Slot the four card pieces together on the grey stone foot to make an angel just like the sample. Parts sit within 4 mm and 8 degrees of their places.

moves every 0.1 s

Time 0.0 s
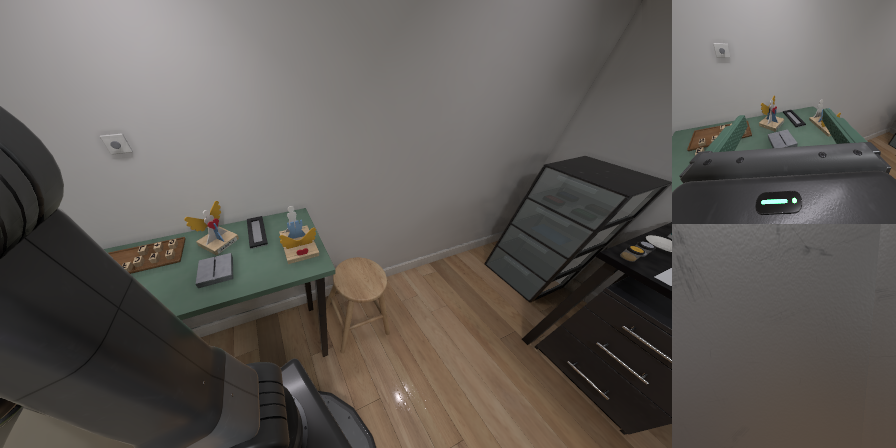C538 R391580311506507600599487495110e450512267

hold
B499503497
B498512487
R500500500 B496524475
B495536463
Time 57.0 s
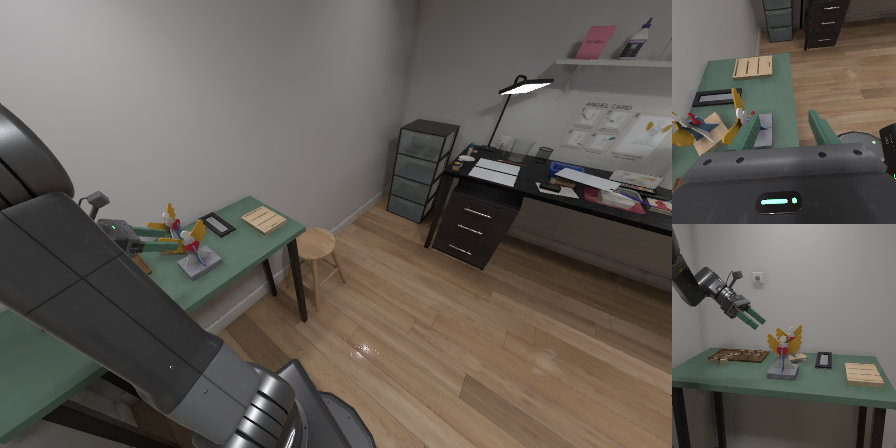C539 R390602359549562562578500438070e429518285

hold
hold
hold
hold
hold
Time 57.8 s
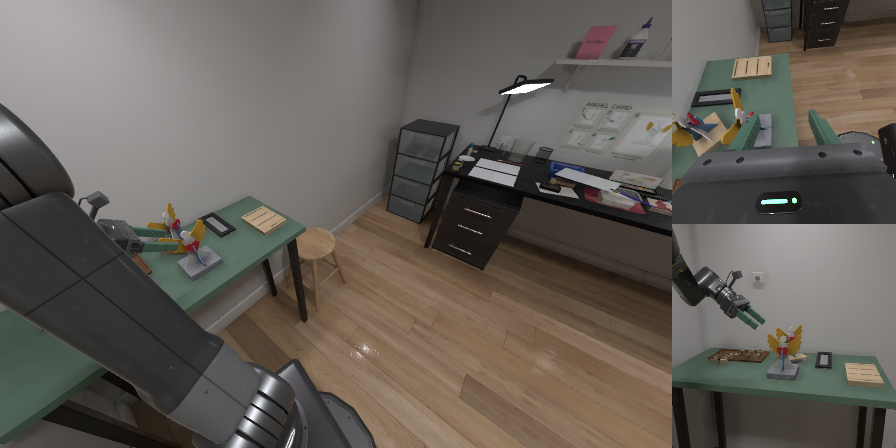C539 R390602359549562561578500437070e429518285

done
